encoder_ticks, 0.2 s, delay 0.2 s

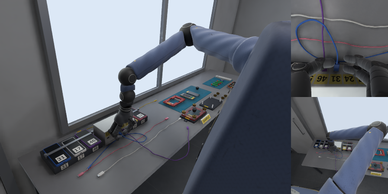R joints 96 33 -117 115 -62 -14 80, 688 -114 48, 16 4 -99, 1 100 5, 22, tips 0 -24 159, 15 20 160, -15 21 160. Torso joints 743. Base. Camera 39 439 707, 59 -68 -44, -74 -67 4
3139,2420,713,3356,1344,1887,2957,22,0,-24,159,15,20,160,-15,21,160,743,0,0,2048

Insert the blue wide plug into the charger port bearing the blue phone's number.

3138,2412,712,3335,1349,1896,2944,19,0,-21,158,15,20,160,-15,20,160,746,0,0,2048
